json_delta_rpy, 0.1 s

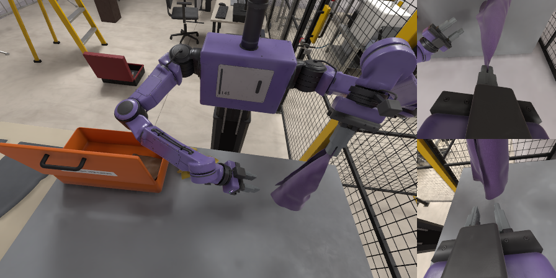R 451 77 1052, -18 83 -53, 98 21 0, 35. L 444 225 1281, 45 -14 -88, 31 95 0, 2. Base. Camera 764 -62 1657, -62 -5 -78, -14 99 4

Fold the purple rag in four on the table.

{"right": {"position": {"x": -0.5, "y": 4.7, "z": -0.6}, "rotation": {"roll": 0.6, "pitch": 0.3, "yaw": 0.3}, "grip": 0.36}, "left": {"grip": 0.00}}
